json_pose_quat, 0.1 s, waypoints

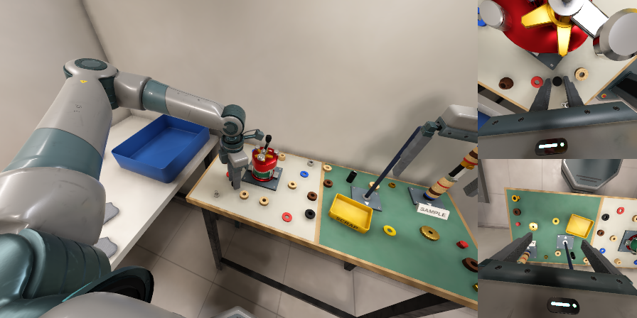R 585 -247 993, 0 0 -100, 0 100 0, 128. L 520 248 797, 0 0 -100, -64 -77 0, 33. Base. Camera 130 37 1318, 66 33 -68, 44 -90 0
{"right": {"position": [0.585, -0.247, 0.993], "rotation": [0.001, 0.000, -1.000, -0.001], "gripper": 0.128}, "left": {"position": [0.520, 0.248, 0.797], "rotation": [0.001, 0.940, -0.341, 0.002], "gripper": 0.033}, "base": [0.000, 0.000, 0.000]}

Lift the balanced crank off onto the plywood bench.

{"right": {"rotation": [0.001, 0.000, -1.000, 0.001]}, "left": {"position": [0.521, 0.247, 0.876], "rotation": [0.002, 0.799, -0.602, 0.001], "gripper": 0.030}, "base": [0.000, -0.001, 0.000]}
